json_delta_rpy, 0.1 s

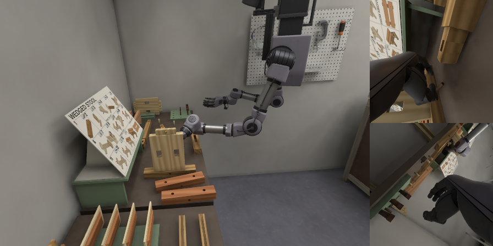R 513 -172 922, 100 -6 5, 6 100 -4, 36, tips 15 21 124, 23 73 126, 5 73 125, -13 73 122, -33 73 109. L 520 508 841, -16 66 -73, -91 -38 -14, 11, tips 15 -28 108, 22 -65 110, 5 -43 74, -11 -40 66, -27 -38 60. Base. Camera 141 1292 1416, 33 -85 -40, -94 -33 -5

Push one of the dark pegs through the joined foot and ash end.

{}
